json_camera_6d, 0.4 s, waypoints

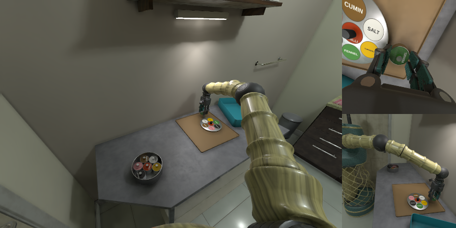R 300 -24 1160, 0 81 58, -46 -52 72, 46. Base. Camera 718, 0 -81 -58
{"arm": {"position": [0.300, -0.024, 1.160], "rotation": [-0.886, 0.269, -0.377, -0.463, -0.518, 0.719], "gripper": 0.046}, "base": [0.000, 0.000, 0.000]}

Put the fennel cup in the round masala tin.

{"arm": {"position": [0.300, -0.024, 1.161], "rotation": [-0.886, 0.268, -0.378, -0.463, -0.518, 0.719], "gripper": 0.000}, "base": [0.000, 0.000, 0.000]}
